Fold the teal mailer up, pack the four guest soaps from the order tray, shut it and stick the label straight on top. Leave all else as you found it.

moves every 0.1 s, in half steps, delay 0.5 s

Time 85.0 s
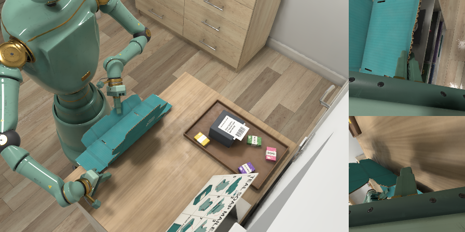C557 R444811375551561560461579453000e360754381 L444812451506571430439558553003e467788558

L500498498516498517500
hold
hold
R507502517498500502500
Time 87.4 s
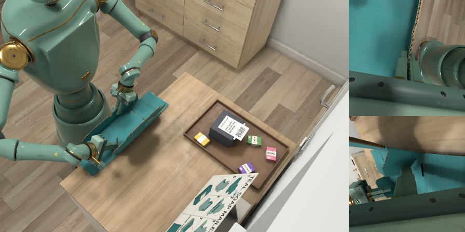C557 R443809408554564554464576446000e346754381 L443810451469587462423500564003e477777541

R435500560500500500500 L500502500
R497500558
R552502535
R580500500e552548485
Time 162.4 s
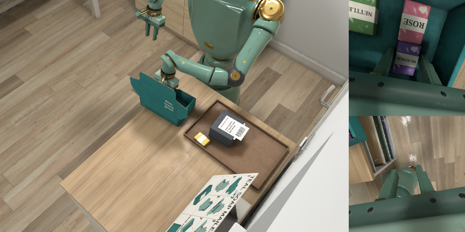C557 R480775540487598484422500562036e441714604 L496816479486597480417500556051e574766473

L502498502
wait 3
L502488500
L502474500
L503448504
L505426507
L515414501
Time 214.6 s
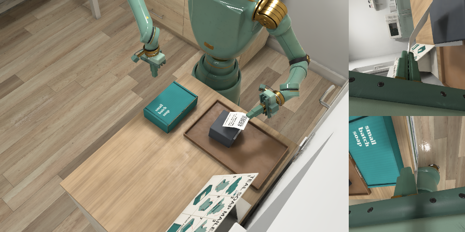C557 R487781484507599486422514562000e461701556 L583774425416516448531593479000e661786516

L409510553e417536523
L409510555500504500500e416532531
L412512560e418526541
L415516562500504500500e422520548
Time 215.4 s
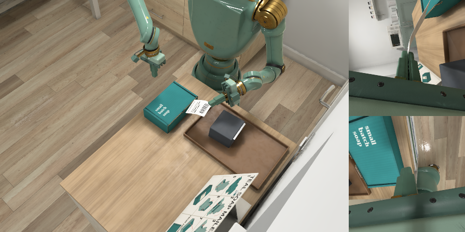C557 R487781484507599486422514562000e461701555 L543777443414516452530593477000e633800519

L467510537502502502500
L478506525
L491504514500502500500
L497500505
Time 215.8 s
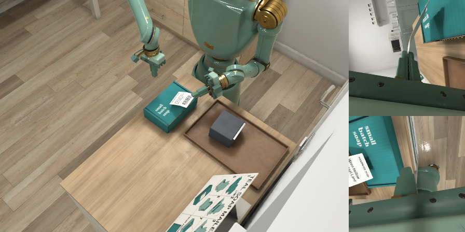C557 R487781484507599486422514562000e461701555 L526780456413516453529593476000e618803530

hold
hold
hold
R505502497 L500500502498502502500
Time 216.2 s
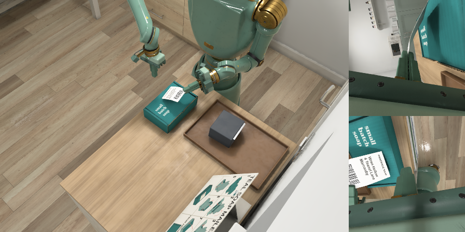C557 R487781484507599486422514562000e461701555 L519782464412516454529593477000e613803536

R513506491 L500500502495502505500
R523512481 L500502502491504506500
R530516476 L499504504487506509500
R535518473 L500514502489504506500
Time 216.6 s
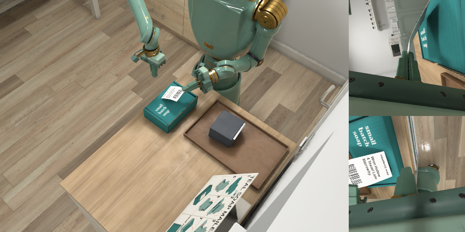C557 R487781484507599486422514562000e461701555 L518782465412516455529593476000e613803537

R535518471 L502524500491502498500
R535518471 L505532497491498485500
R533522473 L511534494491496473500
R530532478 L511536494489494467500
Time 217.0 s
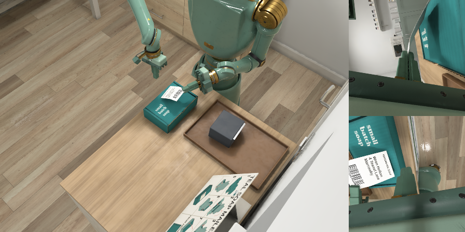C557 R489782482507599486423514562000e462702553 L518782465411512456526593473000e616803535

R523540483500500500500 L509536494489492467500
R514548489 L505532497491494475500
R507550495 L504522499493496485500
R502542500 L502510500496498493500e492500510
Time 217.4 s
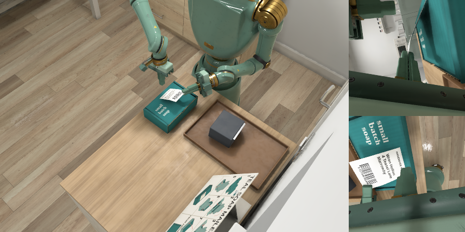C557 R496786475507599486422514562000e468705546 L518787465411510456527590465000e621803533

R502528500 Le493500505
R505506497
R514498489
R528494478
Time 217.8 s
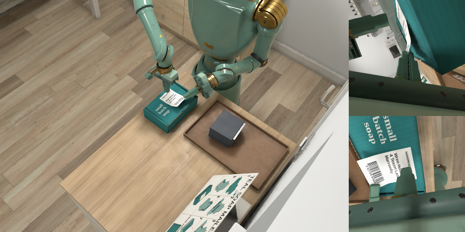C557 R501795471507599487422514562000e472712541 L520795464417525451547579460000e618803536

R535498473
R527504480
R516514489 L500498500500500500514
R507514495 L498498502500500500512
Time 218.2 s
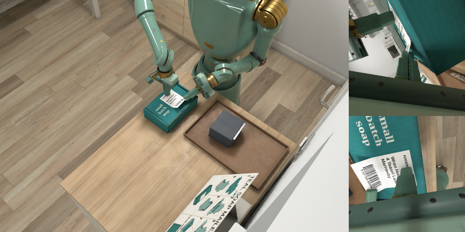C557 R501799471506599486422514562000e473715539 L520796464418527450550576460000e617803537

R505516497 L498496502
L504494507
L513488512
L529478515
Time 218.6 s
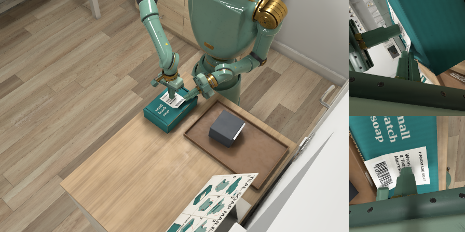C557 R507799467507599487422514562000e478717536 L520796463418527450550577460000e617803537

L540468508500500500506e528496507
L549454490e530498488
L555444471501502504509e535500462
L566444454505504515500e562496441
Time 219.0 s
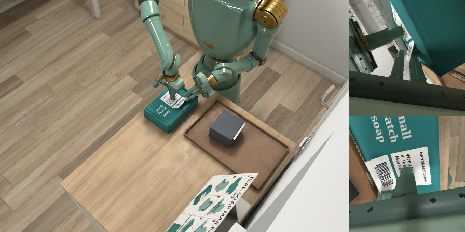C557 R508800466506599486422514562000e480717535 L520795464418527450550576459012e617803537

L576450444509506525504e590484431
L583456436513506532500e615466430
L583462436513506534503e618450438
L567470448510506529500e596450452
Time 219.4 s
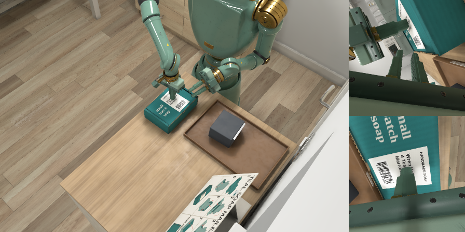C557 R508800466506599486422514562000e480717535 L528788466418527450550577460018e622802538

Re505504497 L545478462506504519500e565460469
L522490479504500509500e532478485
Le509492496
hold
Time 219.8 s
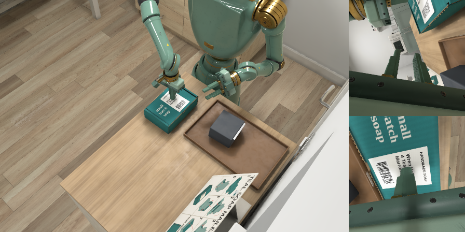C557 R508800466506599486422513562000e480717535 L544778455413517454536586463027e640799525

hold
hold
hold
L499502496
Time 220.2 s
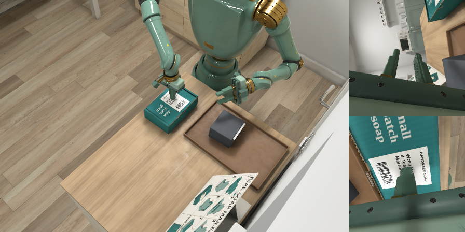C557 R508800466506599487422513562000e480717535 L555773447410507457522592468030e655790517

L499502494
hold
hold
hold
R504506497
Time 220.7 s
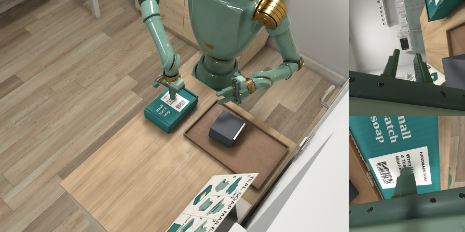C557 R508800466506599486422513562000e480717535 L555773447410506457522592468030e655790517

R505496497
R516484487
R528476478
R537482472
R541498469
R530516476
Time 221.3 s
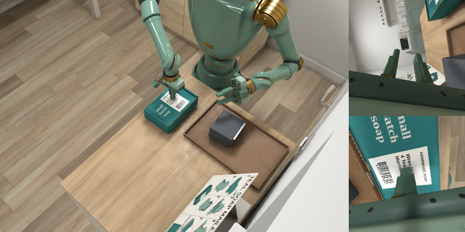C557 R508800466506599487422513562000e480717535 L554773446410507457522592468030e655790517

R516524487
R504522497 L500500502
R500518502
hold
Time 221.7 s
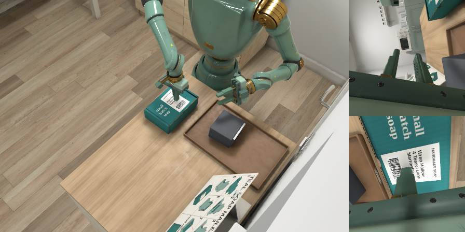C557 R513796462507599486422514561000e485716532 L554773446410507457522592468030e655790517

R498512502
hold
hold
R498500502
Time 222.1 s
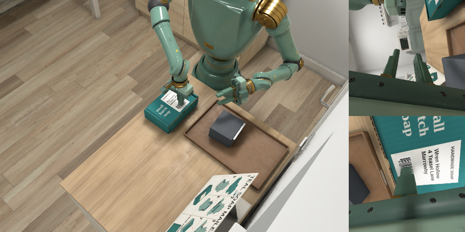C557 R517800458507599486422514562000e490721530 L554773446410507457522592468030e655790517

R499488504
R492466512
R483446528500500500514
R464440554500500500513
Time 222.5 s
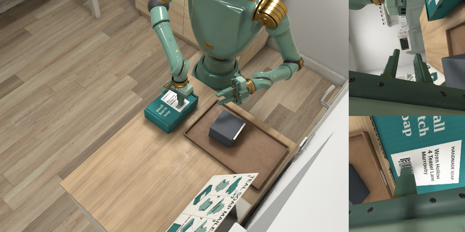C557 R517800458507599486422514561000e490721530 L555773446410507457522592468030e655790517

R448444578500498500512
R439446592
R438448596502500500514
R438448598
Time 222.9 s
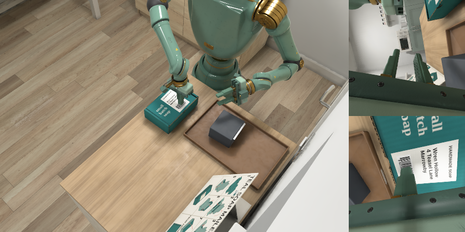C557 R517797459507599486422514562000e489718530 L554774446410507457522592468030e655790517

R438448598502500500513
R438450598
R441452593502500500508e456458597
R454462575
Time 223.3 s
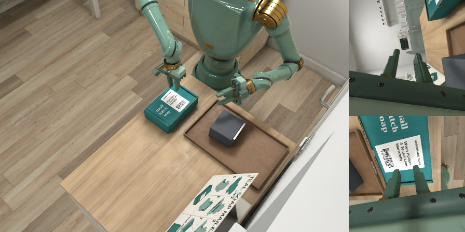C557 R507785473507599485422514561026e474704542 L554773446410507457522592468030e655790517

R469474551
R485488525
hold
hold
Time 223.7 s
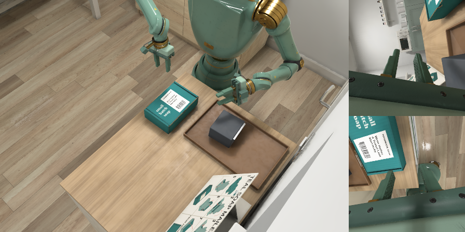C557 R494775493507599485422515561052e460694561 L554773446410507457522592468030e655790517

R500498500
hold
hold
hold
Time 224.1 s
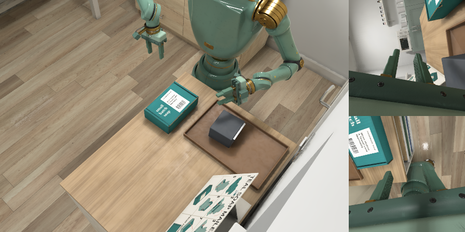C557 R487769505507599485422514561060e455689574 L554773446410507457522592468030e655790517

hold
hold
hold
hold
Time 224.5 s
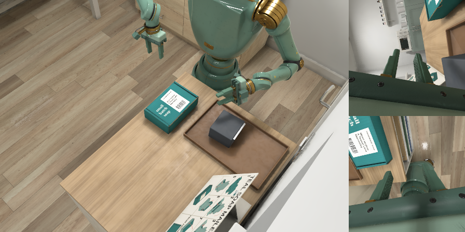C557 R487769505507599486422514561060e455689574 L554773446410507457522592468030e655790517

hold
hold
hold
hold
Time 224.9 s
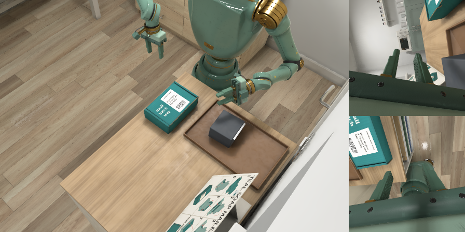C557 R487769505507599486422514561060e455689574 L554773446410507457522592468030e655790517

hold
hold
hold
hold
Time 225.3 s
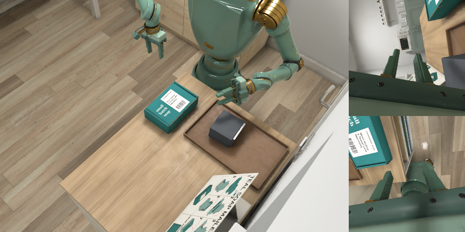C557 R487769505507599486422514561060e455689574 L554773446410507457522592468030e655790517

done
